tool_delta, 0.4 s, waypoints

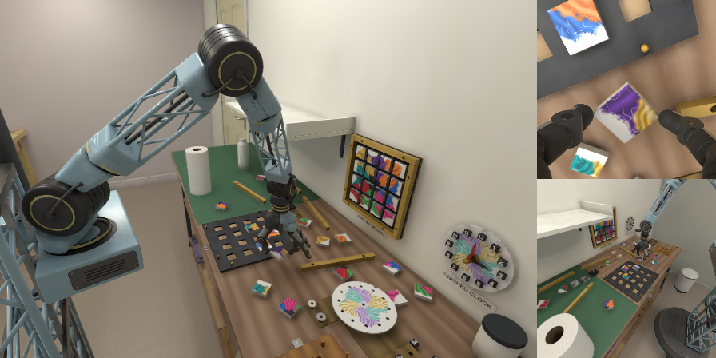R 49 687 848, 0 100 0, 100 0 -2, 71, tips 0 -49 176, 30 111 168, 0 46 178, -30 108 169. Base. Camera 1734, 0 42 91, 100 -1 0

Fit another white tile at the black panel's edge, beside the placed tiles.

R566485496500500417486t500505500i500502498m500494499r500497501
